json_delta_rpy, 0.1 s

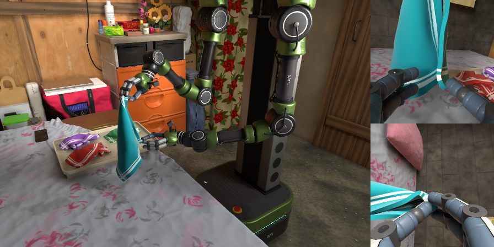R 591 -101 880, 85 50 -17, 15 8 98, 0, tips 0 -6 146, 12 3 147, -12 4 147. L 528 -85 661, 95 -30 -3, -30 -95 0, 34, tips 0 26 146, 12 -25 147, -12 -25 147. Base. Camera 900 842 1192, -48 -77 -41, -85 53 0

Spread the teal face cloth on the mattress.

{"left": {"position": {"x": 2.5, "y": -1.1, "z": -0.9}}}
